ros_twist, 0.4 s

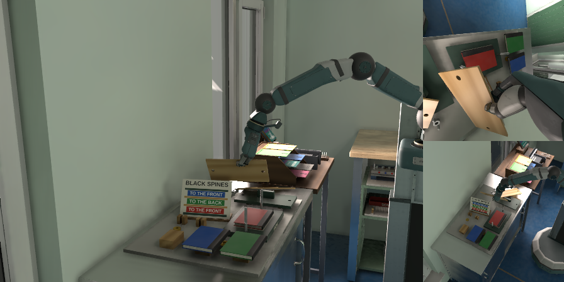R 354 -635 221, -38 -56 -73, 82 15 -55, 1, tips 15 38 124, 21 54 125, 5 54 125. Base. Camera 1857 -59 667, -88 -41 -22, -42 91 -2

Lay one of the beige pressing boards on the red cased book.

twist: {linear: {x: -0.003, y: 0.003, z: 0.127}, angular: {x: 0.00, y: -0.04, z: -0.11}}
gripper: {position: 0.000}
thumb: {thumb_x: 0.000, thumb_y: 0.000, thumb_z: 0.000}
index: {index_x: 0.000, index_y: 0.000, index_z: 0.000}
middle: {middle_x: 0.000, middle_y: 0.000, middle_z: 0.000}
cmd_vel: {linear: {x: 0.000, y: 0.000}, angular: {z: 0.000}}
